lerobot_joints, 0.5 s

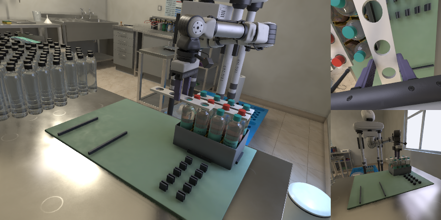R joints -79 102 85 108 -103 -91 60, 672 193 243, 0 0 -100, 100 1 0, 45. Torso joints 673. Base. Camera 1297 517 513, -77 -47 -43, -56 82 11
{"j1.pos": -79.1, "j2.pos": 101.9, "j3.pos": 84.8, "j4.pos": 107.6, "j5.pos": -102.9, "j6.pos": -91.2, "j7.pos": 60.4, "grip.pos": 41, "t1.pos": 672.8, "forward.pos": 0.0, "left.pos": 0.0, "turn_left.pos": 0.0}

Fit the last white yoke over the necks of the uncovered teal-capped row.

{"j1.pos": -91.9, "j2.pos": 100.6, "j3.pos": 83.8, "j4.pos": 108.2, "j5.pos": -101.9, "j6.pos": -92.6, "j7.pos": 72.4, "grip.pos": 32, "t1.pos": 672.4, "forward.pos": 0.0, "left.pos": 0.1, "turn_left.pos": 0.0}
